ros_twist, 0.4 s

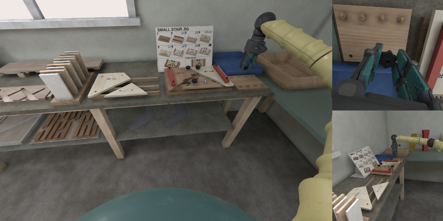R 891 -531 108, -1 0 -100, 17 99 0, 30. Base. Head -2 45. Camera 132 -4 494, 71 -3 -71, -4 -100 0

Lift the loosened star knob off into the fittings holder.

twist: {linear: {x: 0.050, y: -0.178, z: -0.033}, angular: {x: -0.01, y: 0.01, z: -0.38}}
gripper: {position: 0.020}
cmd_vel: {linear: {x: 0.000, y: 0.000}, angular: {z: 0.000}}
head: {pan: 0.00, tilt: 0.00}
